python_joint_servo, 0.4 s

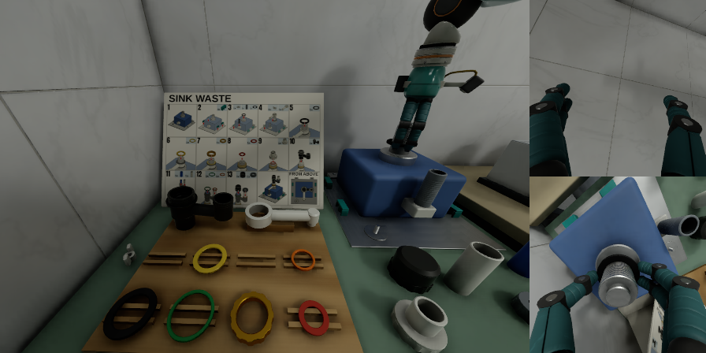R joints 64 105 -63 100 102 -71 -108, 401 -518 156, -1 -1 -100, -51 86 0, 53, tips 0 -36 146, 12 35 146, -12 34 147. L joints 165 -17 43 58 98 104 -166, 357 34 901, 91 40 -10, 0 -22 -97, 126, tips 0 75 145, 12 -74 147, -12 -74 147. Torso joints 446. Base. Head -27 29. Camera 186 -42 280, 78 -40 -48, -46 -89 0
right.servo_j([1.113, 1.831, -1.106, 1.742, 1.782, -1.236, -1.892])
right.gripper.move(0.053)
right.move_thumb(0.000, -0.036, 0.146)
right.move_index(0.012, 0.035, 0.146)
right.move_middle(-0.012, 0.034, 0.147)
left.servo_j([2.878, -0.295, 0.752, 1.012, 1.714, 1.807, -2.896])
left.gripper.move(0.126)
left.move_thumb(0.000, 0.075, 0.145)
left.move_index(0.012, -0.074, 0.147)
left.move_middle(-0.012, -0.074, 0.147)
torso.move(0.446)
base.move(0.000, 0.000, 0.000)
head.move(-0.474, 0.498)

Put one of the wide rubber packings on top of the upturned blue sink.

right.servo_j([1.097, 1.817, -1.114, 1.739, 1.770, -1.211, -1.888])
right.gripper.move(0.038)
right.move_thumb(0.000, -0.030, 0.145)
right.move_index(0.012, 0.031, 0.146)
right.move_middle(-0.012, 0.030, 0.146)
